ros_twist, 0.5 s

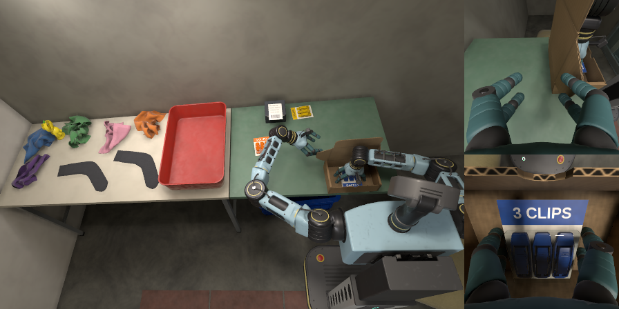R 427 2 14, 0 0 -100, -3 100 0, 112, tips 19 -67 131, 19 66 131, -19 67 131, -19 -67 131. L 534 169 170, 1 -82 -57, -100 1 -2, 57, tips 18 37 131, 19 -37 131, -19 -37 131, -19 37 131. Base. Camera -209 392 1390, 50 13 -85, 1 -99 -15

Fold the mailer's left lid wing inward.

right_twist: {linear: {x: 0.000, y: 0.000, z: 0.000}, angular: {x: 0.00, y: 0.00, z: 0.00}}
right_gripper: {position: 0.112}
right_thumb: {thumb_x: 0.000, thumb_y: 0.000, thumb_z: 0.000}
right_index: {index_x: 0.000, index_y: 0.000, index_z: 0.000}
right_middle: {middle_x: 0.000, middle_y: 0.000, middle_z: 0.000}
right_ring: {ring_x: 0.000, ring_y: 0.000, ring_z: 0.000}
left_twist: {linear: {x: -0.078, y: -0.076, z: -0.005}, angular: {x: 0.00, y: -0.03, z: -0.14}}
left_gripper: {position: 0.059}
left_thumb: {thumb_x: 0.001, thumb_y: 0.002, thumb_z: -0.001}
left_index: {index_x: 0.000, index_y: 0.000, index_z: 0.000}
left_middle: {middle_x: 0.000, middle_y: 0.000, middle_z: 0.000}
left_ring: {ring_x: 0.000, ring_y: 0.000, ring_z: 0.000}
cmd_vel: {linear: {x: 0.000, y: 0.000}, angular: {z: 0.000}}
